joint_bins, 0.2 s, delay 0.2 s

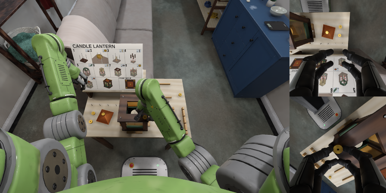R joints -34 -35 75 74 118 150 96, 361 -12 1011, 1 0 -100, 57 82 0, 19, tips 18 -16 146, 18 18 146, -18 6 142, -18 -6 142. L joints 20 -9 90 34 116 153 3, 493 348 1098, 0 0 -100, 5 100 0, 21, tips 18 19 147, 18 -18 146, -18 -19 147, -18 19 147. Torso joints 828. Base. Camera 100 1 1658, 50 0 -87, 0 -100 0

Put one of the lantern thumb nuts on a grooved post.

126 129 122 137 112 145 200 8 128 128 128 128 128 128 128 128 128 128 128 128 128 128 129 127 127 129 127 43 128 128 128 128 128 128 128 128 128 128 128 128 127 128 128 128
